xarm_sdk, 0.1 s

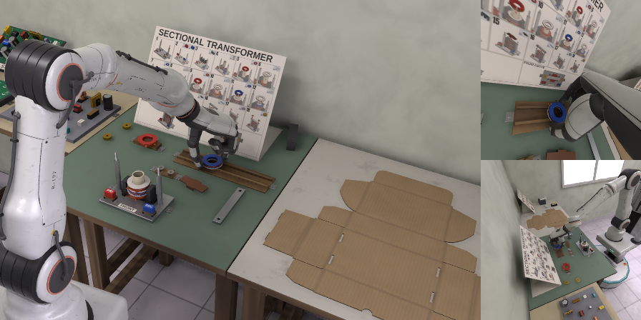R 646 -117 32, 1 -2 -100, 78 -63 2, 35, tips 21 28 177, 21 106 178, 9 62 105, -14 57 94, -30 55 84. Base. Camera -479 -549 899, 77 24 -58, 33 -94 5
arm.set_servo_cartesian([646.1, -116.8, 32.0, 178.8, 0.4, 51.1])
arm.set_gripper_position(215)
arm.move_thumb(21.3, 28.0, 176.6)
arm.move_index(21.4, 105.7, 178.3)
arm.move_middle(9.2, 61.9, 105.1)
arm.move_ring(-14.1, 57.2, 93.5)
arm.move_little(-30.0, 54.9, 84.3)
base.move(0.0, 0.0, 0.0)

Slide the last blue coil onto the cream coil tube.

arm.set_servo_cartesian([646.1, -116.8, 32.1, 178.8, 0.4, 51.1])
arm.set_gripper_position(170)
arm.move_thumb(21.3, 32.5, 176.6)
arm.move_index(21.4, 99.2, 178.3)
arm.move_middle(9.2, 62.0, 104.5)
arm.move_ring(-14.2, 57.7, 93.0)
arm.move_little(-29.5, 55.0, 84.3)
base.move(0.0, -0.1, 0.0)
